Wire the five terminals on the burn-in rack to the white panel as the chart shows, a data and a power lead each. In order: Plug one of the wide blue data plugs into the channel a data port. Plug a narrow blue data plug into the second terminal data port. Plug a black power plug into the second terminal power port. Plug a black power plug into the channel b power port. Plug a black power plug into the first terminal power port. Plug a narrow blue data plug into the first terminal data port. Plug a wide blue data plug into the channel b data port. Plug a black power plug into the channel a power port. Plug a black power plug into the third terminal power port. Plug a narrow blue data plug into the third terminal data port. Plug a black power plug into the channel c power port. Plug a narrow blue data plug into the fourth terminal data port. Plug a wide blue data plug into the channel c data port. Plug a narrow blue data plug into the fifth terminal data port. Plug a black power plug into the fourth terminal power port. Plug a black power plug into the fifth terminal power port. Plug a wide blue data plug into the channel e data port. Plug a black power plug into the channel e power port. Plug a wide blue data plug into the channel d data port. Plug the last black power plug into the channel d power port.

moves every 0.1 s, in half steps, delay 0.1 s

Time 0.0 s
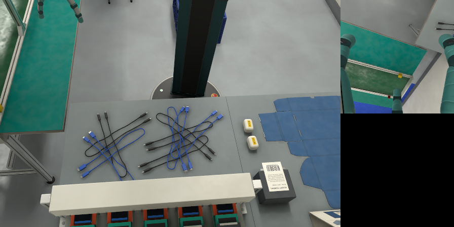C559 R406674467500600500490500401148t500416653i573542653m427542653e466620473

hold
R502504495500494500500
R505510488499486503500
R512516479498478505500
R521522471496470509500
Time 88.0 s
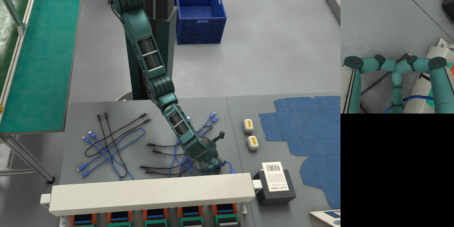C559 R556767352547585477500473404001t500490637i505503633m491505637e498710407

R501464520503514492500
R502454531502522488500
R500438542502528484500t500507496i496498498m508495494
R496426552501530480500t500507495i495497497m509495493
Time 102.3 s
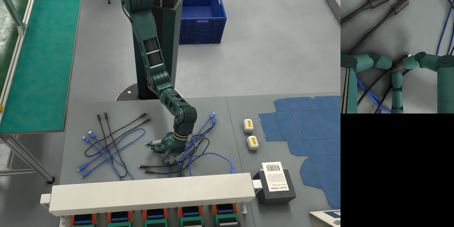C559 R498770367448585505466474590021t500481636i516509637m485509636e496739436

Rt500502500i498499500m501500501
Rt500505500i495497500m503498501
hold
Rt500505500i495497500m503498501
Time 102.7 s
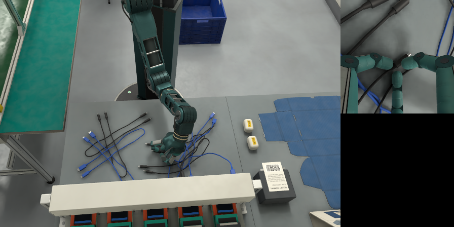C559 R498770367448585505466474590014t500485636i513507637m486508636e496739436

R496508497t500504500i495497500m504498501
Rt500504500i495497500m504498500
Rt500500499i498499499m501499499
Rt500504497i495497496m505497496
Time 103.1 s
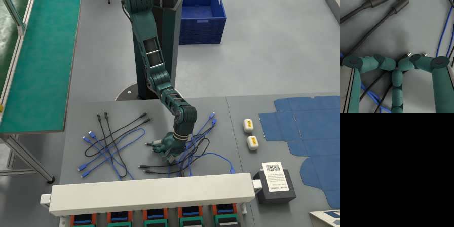C559 R498770367448585505466474590008t500488637i509505637m488507637e496738436

Ri495497497m505497497
hold
hold
Rt500504497i496498498m505497497
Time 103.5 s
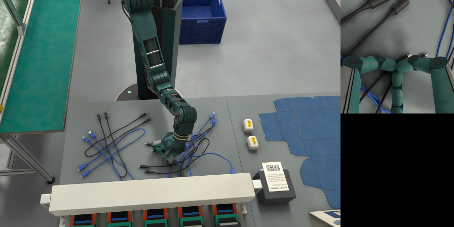C559 R498770367448585505466474590004t500489636i506504634m489507636e496739436

hold
Rt500505497i496498498m506496496
R498504500
R498496498t500506496i496498498m507496495
R498486498t500507496i495497498m508495495
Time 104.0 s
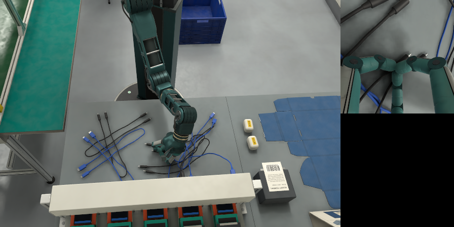C559 R498770367448585505466473590002t500489636i505503633m489506635e496739436

R498474500t500507495i495497496m509495494
R499462508t500506497i496498498m506496496
R499454518
R498448526496498497500
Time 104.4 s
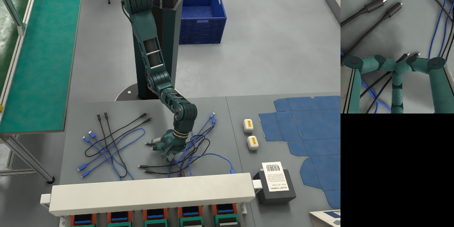C559 R498764368447585505466474590002t500490636i504503634m490506636e497738435

R497444532489494494500t500506496m507496495
R497448532481490491500t500507496i495497497
R500452530475484490500t500507495i494497496m508495494
R504456527475480490500t500508494i493496495m509495493
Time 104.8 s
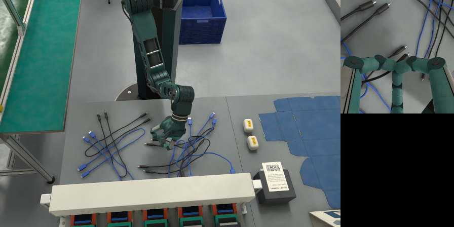C559 R498752375453588489458489590001t500490637i504503634m490506636e495742441

R508456526477476493500t500509494m510494493
R515458522479474495500
R523462520482472499500
R532466517486468502500t500508494i494496495m509495493
